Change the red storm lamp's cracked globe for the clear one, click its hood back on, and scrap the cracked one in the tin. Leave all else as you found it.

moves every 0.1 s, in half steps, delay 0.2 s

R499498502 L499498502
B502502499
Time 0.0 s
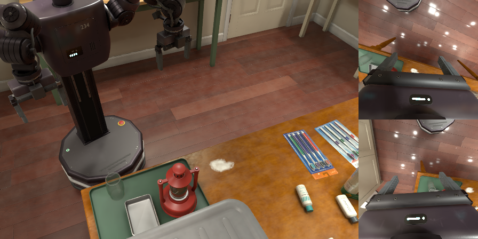C547 R397657406500600500579500561110e329587441 L494657471500600500579500561110e477585546

B508507497
B516515495
L506504500 B525522492
B532528490
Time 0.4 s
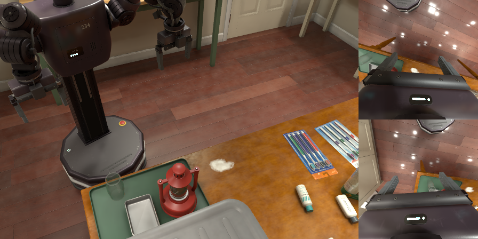C547 R400657405501600500580499561110e334587440 L497656469500600500580500561110e482585544

B538533488
B542537486
B545540485
B548542484
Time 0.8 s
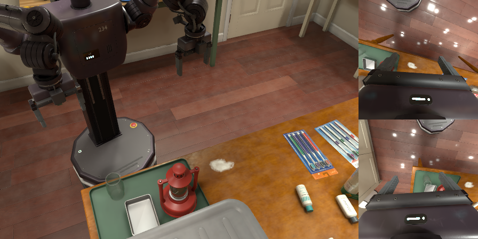C547 R417657400500600500582500558110e352587438 L517657460500600500582500558110e504585536

B549543484
B549543484
B547541485
B544538486
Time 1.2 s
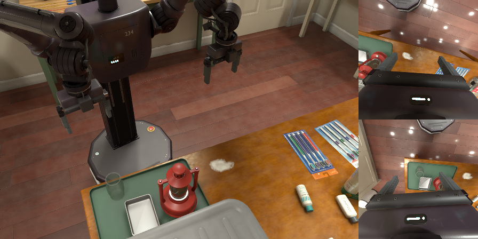C547 R439657392500600500584500553110e375587433 L542657447500600500585500553110e532585524

B539534487
B533530489
B526524491
B519517493
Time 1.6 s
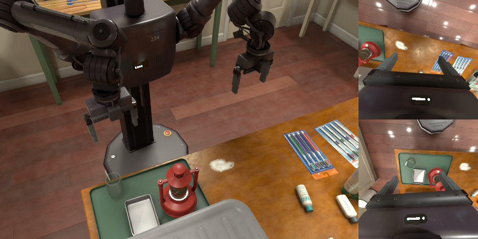C547 R457657385500600500587500550110e394587429 L562657436500600500587500550110e555585513

B512511496
hold
hold
R496500501499498498460 L491498498499502498460 B500500500
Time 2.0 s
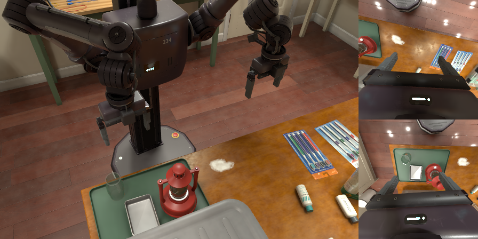C547 R463657383500600500587500549110e400587428 L568657432500600500587500549110e562585510

R500512494496490493460 L473504481494506500460
R510524484493482485460 L456514457489512499460
R512530484492478480500 L438518441486518496500
R510532484489476478500 L423518433482522495466
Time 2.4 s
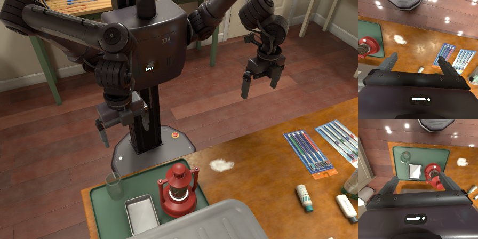C547 R463659382506600498583497555110e396590426 L562658428500600496590502544100e563586508

R508532485487474477500 L417518431480522498500
R510530484487474477500 L417518433480522498500
R512530484489474478460 L421518432480522498500
R512530484489472478460 L421518432480522496500
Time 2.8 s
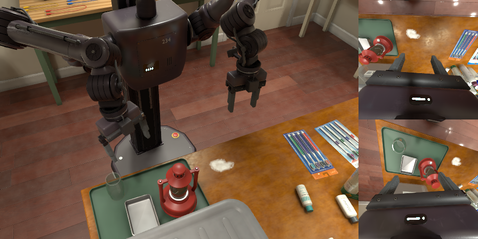C547 R465667377524597492570489571092e384599424 L545662413502598483596504529066e563589499

R512530484489474478460 L421518432480522496500
R511530486489474476463 L419516432480522498500
R511530486489474476500 L419516432480522498500e468512449
R512530486489474478500 L421518432480522498500e462510449
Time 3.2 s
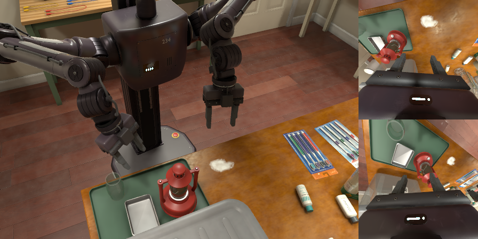C547 R468674373542591491551485585046e375610422 L527667397500595469599504511066e558592488

R511530486487474479500 L422518434480522498500
R511528486487474477500 L424516435480522496500
R511528488489474476500 L433514443482520497500
R511528488489474478500 L447510455487516498500e467514466
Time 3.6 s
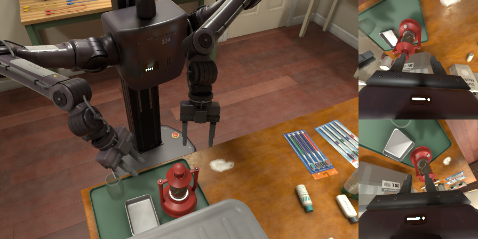C547 R470681370558581493530486594033e369621421 L509671382496590456600501494066e550594477

R512528490489474478500 L472504475491508498500
R509528489489474478500 L492500494
R509528489489474478500 L501498502
R509528489489474478500
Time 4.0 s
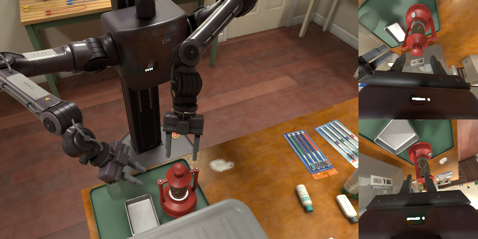C547 R473688366572570501508491599033e368628420 L501673375494587451599500487066e545596473

R508524491490478480500
R505518494491482484500
R503510497495488489500
hold
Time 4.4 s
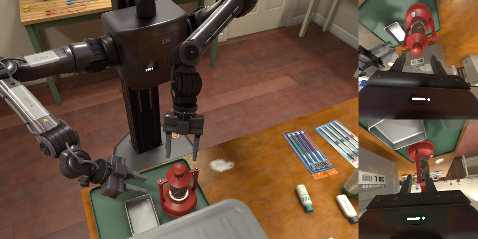C547 R474694364580559509490499599033e369630417 L501673375494587450599500487066e545596473

R501498504
hold
hold
hold
